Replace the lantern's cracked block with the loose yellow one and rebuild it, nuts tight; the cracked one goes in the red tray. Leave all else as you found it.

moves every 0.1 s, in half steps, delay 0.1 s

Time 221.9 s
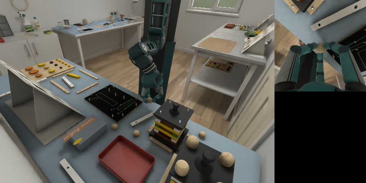C536 R520612388500600500405500532022t500481653i517510652m483510652e530558454

R500536500500500500500i489493494m511492494
R500526500
R500512500
hold
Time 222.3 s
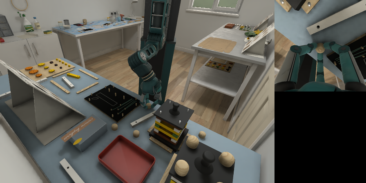C536 R520620388500600500405500532022t500481653i517510652m483510652e530558454

Rm511492494
Rm511492494
Rt500505498i494497497m506496497
Rt500499500i499500500m501500500
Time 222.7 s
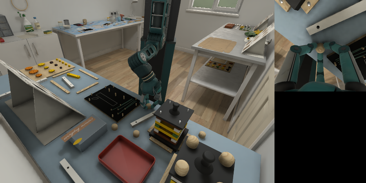C536 R520620388500600500405500532022t500481653i517510652m483510652e530558454

Ri501500500m499500500
Rt500499500i501501500m499501500
Rt500498500i502501500m498501500
Rt500497500i502501500m498501500
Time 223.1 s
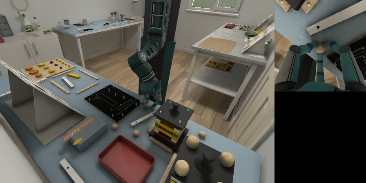C536 R520620388500600500405500532025t500479653i518511652m482511652e530558454

Rt500493500i505503500m495503500
Rt500495500
hold
hold
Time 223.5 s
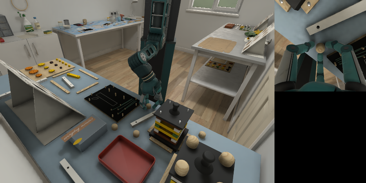C536 R520620388500600500405500532036t500473653i523513652m477513652e530558454

hold
hold
R500486500
R500460500
R505434498500504500500
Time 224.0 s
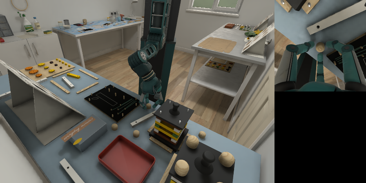C536 R520618388500600500405500532038t500473653i524514652m476514652e530558454

R513416492500512500500
R525404479500520500500
R533398461502524501500
R538402442502526501500
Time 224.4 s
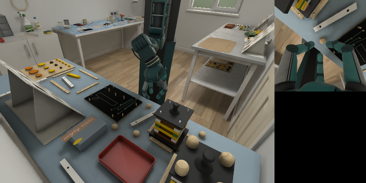C536 R523602386500600499408500539038t500473653i524514652m476514652e529558454

R539408427501526498500
R539416416501526498500
R537424409501528498500
R536436402500528500500
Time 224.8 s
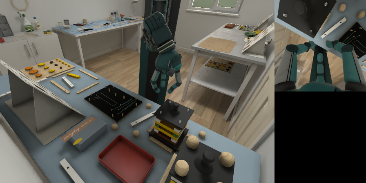C536 R532580369500600500419499559038t500473653i524514652m476514652e527556438

R533452397498526499500
R528482412498522499500
R515518446498514499500
R504532476498508499500
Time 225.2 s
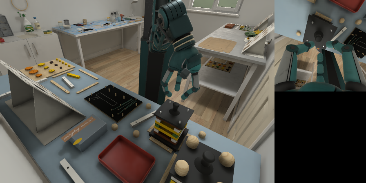C536 R539572349500600501431499572038t500473653i524514652m476514652e528550418

R500520494
hold
hold
hold
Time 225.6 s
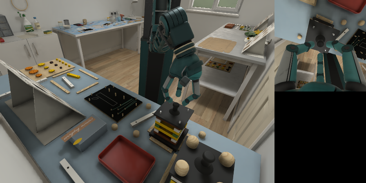C536 R539576347500600500433500574038t500473653i524514652m476514652e528550418

R498516499
R497528501
R499532502
R499528502
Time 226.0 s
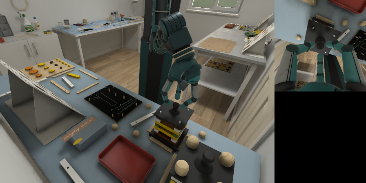C536 R539580347500600500432500574038t500473653i524514652m476514652e528551419

R500518500
hold
hold
hold
Rt500506500i496498500m504497500
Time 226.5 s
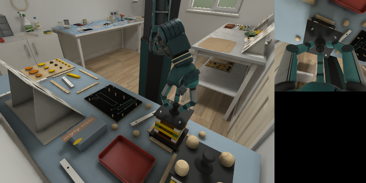C536 R539583347500600500432500574038t500473653i524514652m476514652e528551421

hold
Rt500506500i496497500
Rt500506500i496497500m505497500
Rt500506500i496497500
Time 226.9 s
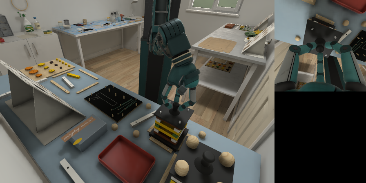C536 R539583347500600500432500574028t500479653i520511653m480511653e528551421

Rt500506500i496497500m504497500
Rt500501499i495497500m505497500
Ri495497500m505497500
Rt500502499i499499500m501499500
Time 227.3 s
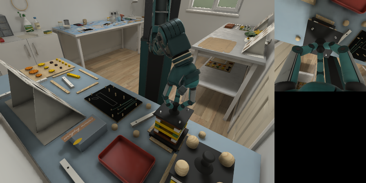C536 R539583347500600500432500574019t500483653i516509653m485509653e528551421

Rt500510497i492495496m507496496
Rt500516493i485491490m515491490
Rt500519490i479488486m520488486
R500486500t500518491i480488487m519488487
R500462500m519489488
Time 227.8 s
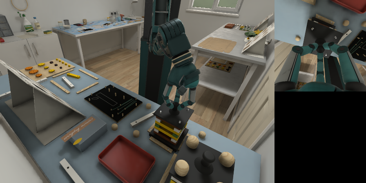C536 R539583347500600500432500574016t500485653i515508652m486508652e528551421

R504440495t500515493i483490490m516490491
R513426488t500513494i485491491m514492492
R538440471t500515493i483490490m516490491
R569472451t500517492i481489489m518489489
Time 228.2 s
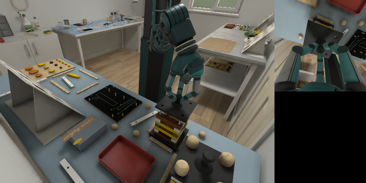C536 R540572346500600499433501574016t500484653i515508652m486508652e529549415

R588506440t500513494i486491492m513492492
R593532442i485491491m514491492
R592550451500502500500t500515493i483489490m516490491
R591562461t500517491i481488488m518489488
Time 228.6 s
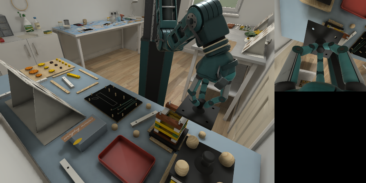C536 R557571335500600501432499574016t500484653i515508652m486508652e536543406

R588568468i481488487m519488488
R586574474i481488487m519488488
R583578481496502499500i481488487m518489488
R582584491
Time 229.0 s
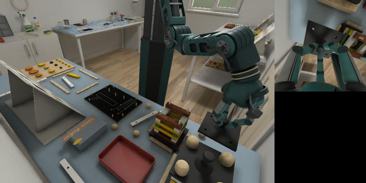C536 R576585327500600501433499574015t500485653i514508652m486508652e545538402

R566582499
R545576504
R525564507
R509550505i481488488m518489488
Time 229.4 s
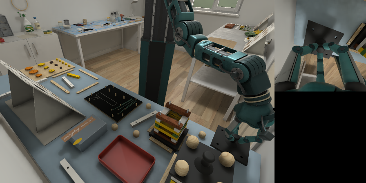C536 R591602326500600501434499575015t500485653i515508652m486508652e553534399

R500540500
R498536499
R500526500i481488488m518488489
R500512500i481487488m518488489
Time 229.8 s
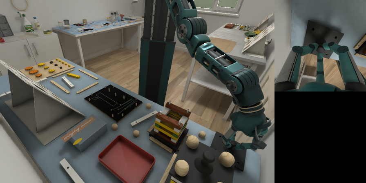C536 R592612327500600500434500575015t500485653i515508652m486508652e555530396

Rt500515493i484489490m515490491
Rt500512495i487491493m513492493
Ri487491492
Rt500506497i493495496m507496496
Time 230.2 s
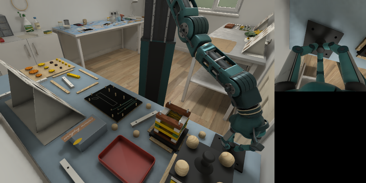C536 R592614327500600500434500575015t500485653i515508652m486508652e555530395

Rt500500499i499500500m501500500
Rt500499500i501500500m499500500
Rt500499500i501501500m499501500
Rt500499499i501501499m498501499
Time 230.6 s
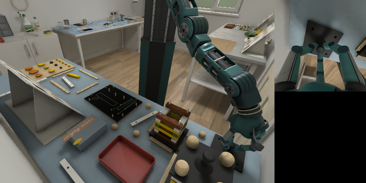C536 R592614327500600500434500575019t500483653i516509653m485509653e555530396

Rt500498499i502501499m498501499
Rt500490500i507504500m493504500
Rt500487500i511506500m489506500
Ri508505500
hold
